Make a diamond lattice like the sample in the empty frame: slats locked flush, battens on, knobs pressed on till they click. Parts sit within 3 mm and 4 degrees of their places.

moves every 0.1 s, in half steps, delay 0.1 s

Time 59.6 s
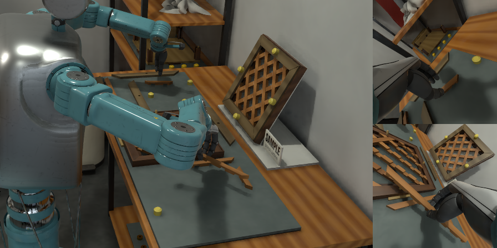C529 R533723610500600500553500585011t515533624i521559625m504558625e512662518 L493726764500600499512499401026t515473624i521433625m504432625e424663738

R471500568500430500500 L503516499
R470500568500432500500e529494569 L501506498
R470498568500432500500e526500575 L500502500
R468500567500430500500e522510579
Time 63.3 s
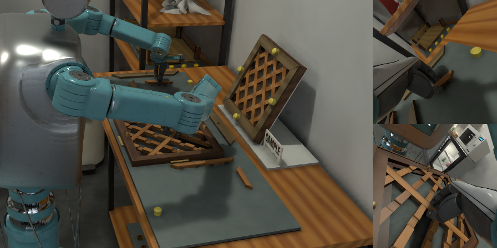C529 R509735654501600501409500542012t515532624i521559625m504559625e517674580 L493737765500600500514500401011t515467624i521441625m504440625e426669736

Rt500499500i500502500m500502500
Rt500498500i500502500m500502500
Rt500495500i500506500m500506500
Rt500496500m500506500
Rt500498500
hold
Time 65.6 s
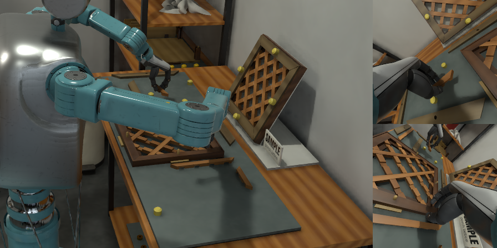C529 R540723626500600500520500598026t515527624i521567625m504567625e520658534 L493723714500600501409500458011t515467624i521441625m504440625e409661742

R553500450500570500500 L466500390498570499500
R555500451500570500500 L461500388497570501500
R556500449500570500500 L456502383499568502500e509496500
R556500449500570500500 L452502383499568502500e519494498
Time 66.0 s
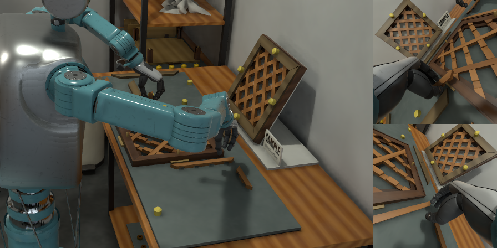C529 R550723617500600500561500579026t515527624i521567625m504567625e518658529 L486723693500600501400500502011t515467624i521441625m504440625e408661742

R555500451501570498500 L451504390497564501500e524500496
R555506451500570500500 L460520416497550501500
R550512455500564500500 L473534445499532502500
R532524471498542499500 L488532474499514502500
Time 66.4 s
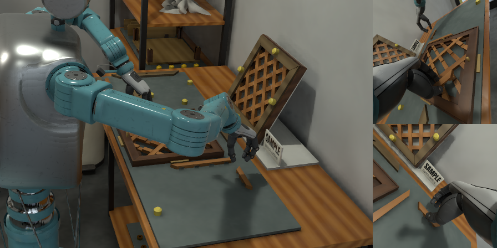C529 R563724605500600501594500535026t515527624i521567625m504567625e517660528 L477727672500600501410500544011t515467624i521441625m504440625e414663741

R512532488498518499500 L497522492
R504526497 L500512500
R500516500 L500506500
hold
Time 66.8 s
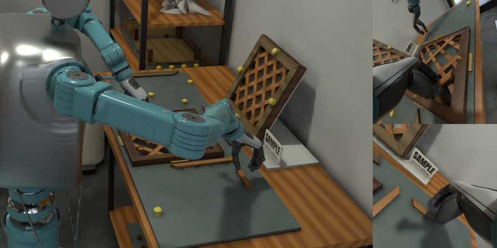C529 R565729603500600500596500527026t515527624i521567625m504567625e517663529 L476730671500600500411500545011t515467624i521441625m504440625e415665740

hold
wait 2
R500516500e501500503 L502506501
R500530500 L502512501
R500532500 L502514501
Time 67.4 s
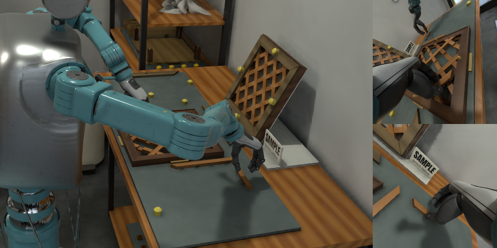C529 R565732603500600500596500527026t515527624i521567625m504567625e518664530 L477731671500600500411500545011t515467624i521441625m504440625e415665740

R498528499t500503500i500498500m500497500 L500512500
R500518500t500505500i500496500m500495500 L497508501
R500510500i500496500m500495500 L496504503
R500504500t500504500i500496500m500495500 L496502503
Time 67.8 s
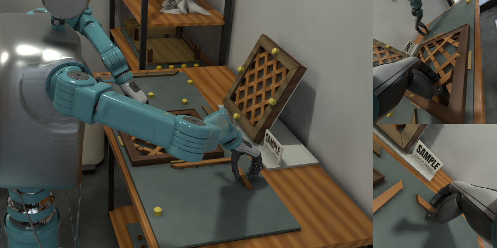C529 R565737603500600500596500527021t515529624i521566625m504564625e518666531 L477733671500600500411500545011t515467624i521441625m504440625e415666740

R500502500t500504500i500496500m500495500 L496502503
Rt500504500i500496500m500495500 L497504501
Rt500499500i500495500m500500499 L497506501
Rt500503499i499499500m500498499 L500508500
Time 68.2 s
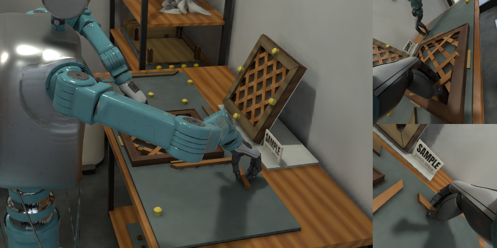C529 R565737603500600500596500527013t515532625i522561625m504560626e518666531 L476733671500600500411500545011t515467624i521441625m504440625e414666740

Rt500509497i499497498m500497498 L500508500
Rt501514496i499494498m500495499 L500508500
Rt501514496i500493497m500495498 L500508500t500491498i500506498m500503499
Lt500497499i500502499m500501499
